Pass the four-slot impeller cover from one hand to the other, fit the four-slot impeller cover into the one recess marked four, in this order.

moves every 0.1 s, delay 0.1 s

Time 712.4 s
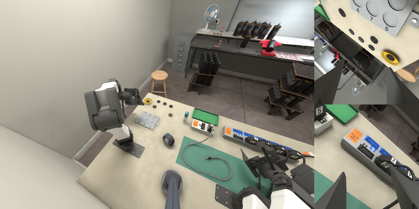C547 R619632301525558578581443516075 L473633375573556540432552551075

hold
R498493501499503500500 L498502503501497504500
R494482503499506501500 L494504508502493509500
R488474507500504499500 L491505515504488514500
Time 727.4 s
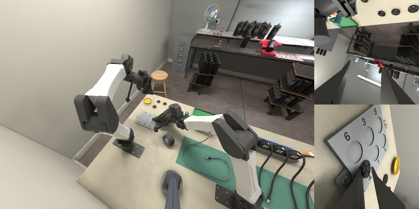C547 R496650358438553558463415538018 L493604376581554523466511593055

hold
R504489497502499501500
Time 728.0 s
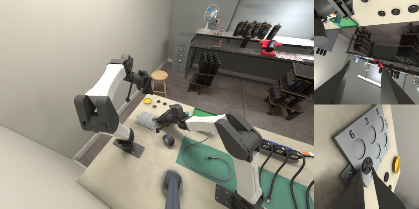C547 R497651357438553557463415538018 L493604376581554523466511593055

R487501515499501500500
R482500522503501502500
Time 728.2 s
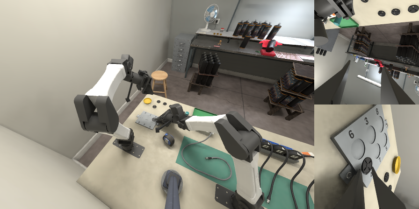C547 R494648359437552558464415537018 L493604376581554523466511593055

R486513516501502501500
R493526506498502499500
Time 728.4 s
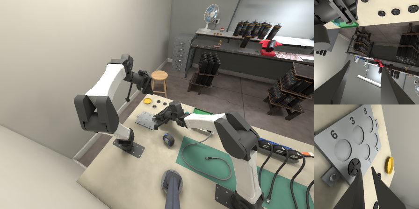C547 R493648361437551558464414536018 L493604376581554523466511593055

R497526501
R497517501498501499500
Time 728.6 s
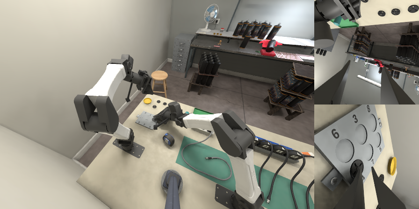C547 R493651361437552558464415538018 L493604376581554523466511593055

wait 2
R503490497497500498500
R508468493496499498500
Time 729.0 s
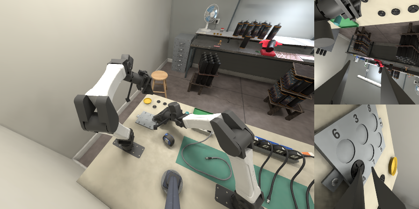C547 R493651361437552558464415538018 L493604376581554523466511593055

R515455484494499497500
R522443475494498496540
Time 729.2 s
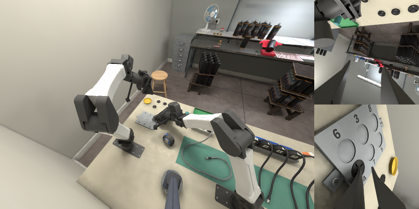C547 R495648359439556556462417541018 L493604376581554523466511593055

R522430474498497499540
R522430476500498500540
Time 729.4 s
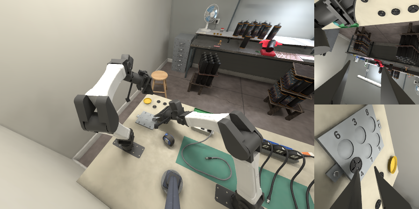C547 R496638358438555556462417540048 L493604376581554523466511593055

R521448480500498500527
R518469483499499499500
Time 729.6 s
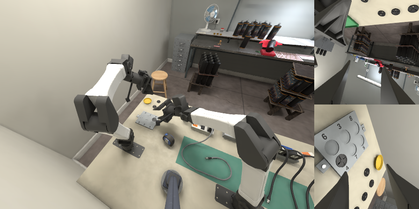C547 R498626356436551558464414537075 L493604376581554523466511593055

R513489487498499498500
R510500490
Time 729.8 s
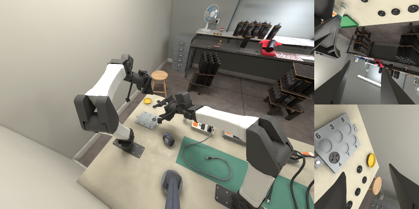C547 R499622355436551558465414536075 L493604376581554523466511593055

R507503492498499498500
hold
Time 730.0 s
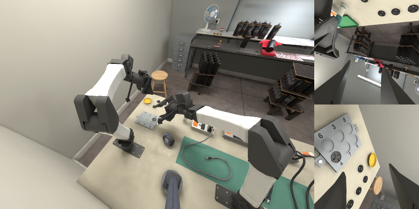C547 R500623354437552557464415537075 L493604376581554523466511593055

R506499494
hold
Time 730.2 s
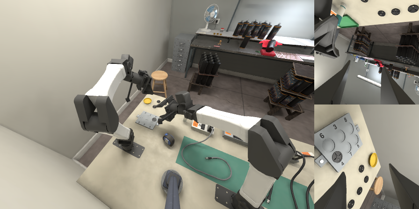C547 R500623354437552557464415538075 L493604376581554523466511593055

hold
hold
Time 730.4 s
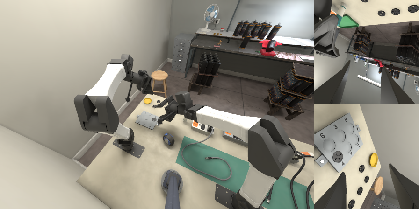C547 R500623354437552557464415538075 L493604376581554523466511593055

hold
hold
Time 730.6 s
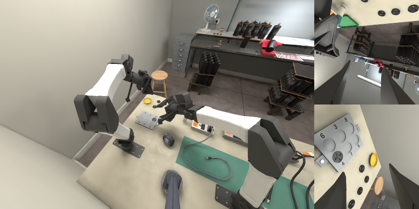C547 R500623354437552557464415538075 L493604376581554523466511593055

hold
hold
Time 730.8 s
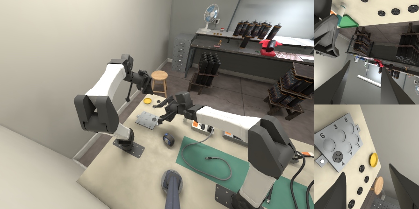C547 R500623354437552557464415538075 L493604376581554523466511593055

hold
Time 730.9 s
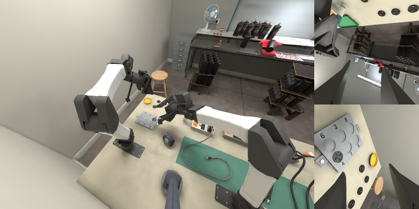C547 R500623354437552557464415538075 L493604376581554523466511593055

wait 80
L498497508
hold
hold
hold
hold
hold
hold
hold
hold
hold
hold
hold
hold
hold
hold
hold
hold
hold
hold
hold
hold
hold
hold
hold
hold
hold
hold
hold
hold
hold
hold
hold
hold
hold
hold
hold
hold
hold
hold
hold
hold
hold
hold
hold
hold
hold
hold
hold
hold
hold
hold
hold
hold
hold
hold
hold
hold
hold
hold
hold
hold
hold
hold
done
